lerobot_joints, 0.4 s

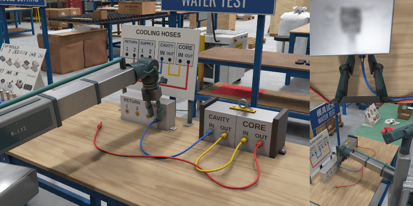R joints -68 97 149 166 2 -83 -6, 348 768 80, 6 23 -97, 96 -27 0, 32. Torso joints 567. Base. Camera 812 -577 610, -31 90 -32, 95 32 -1
{"j1.pos": -68.4, "j2.pos": 96.9, "j3.pos": 149.4, "j4.pos": 165.7, "j5.pos": 1.7, "j6.pos": -83.3, "j7.pos": -6.2, "grip.pos": 33, "t1.pos": 567.3, "forward.pos": 0.0, "left.pos": 0.0, "turn_left.pos": 0.0}

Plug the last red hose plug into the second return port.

{"j1.pos": -72.7, "j2.pos": 99.4, "j3.pos": 127.5, "j4.pos": 143.4, "j5.pos": 2.6, "j6.pos": -85.4, "j7.pos": -11.1, "grip.pos": 37, "t1.pos": 567.2, "forward.pos": 0.1, "left.pos": 0.0, "turn_left.pos": 0.0}
